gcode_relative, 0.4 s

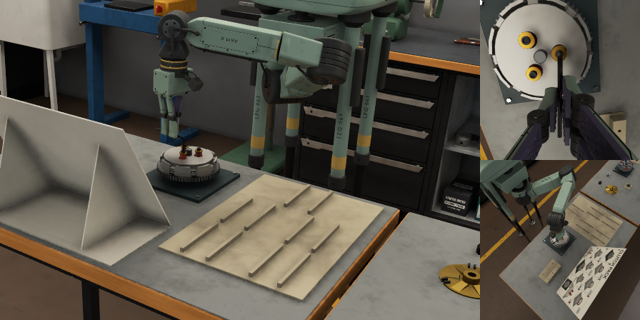R 644 -91 126, 3 0 -100, 99 -13 3, 4. Base. Camera 1826 771 655, -80 -45 -38, -51 86 5

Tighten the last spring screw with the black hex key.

G91 G1 X-20.3 Y11.3 Z0.0 A-0.2 B0.1 C-35.3 S0.0
